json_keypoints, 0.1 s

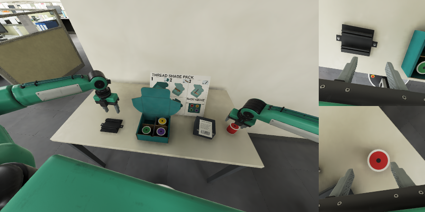R 614 -341 98, 32 -13 -94, -40 -92 0, 78. L 470 392 173, 0 0 -100, 12 -99 0, 59. Base. Head 14 46. Camera 133 19 649, 67 17 -72, 24 -97 0
{"right": {"points": [575.7, -324.5, 211.0, 633.2, -295.6, 98.4, 594.0, -385.8, 98.2]}, "left": {"points": [470.4, 391.7, 293.4, 475.0, 352.5, 173.3, 465.4, 431.4, 173.4]}, "base": [0.0, 0.0, 0.000], "head": [0.244, 0.805]}

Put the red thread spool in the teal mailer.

{"right": {"points": [580.2, -342.9, 207.3, 638.8, -313.9, 95.3, 600.3, -404.4, 94.9]}, "left": {"points": [470.5, 392.0, 293.3, 475.0, 352.7, 173.3, 465.5, 431.6, 173.4]}, "base": [-0.1, 0.1, 0.000]}
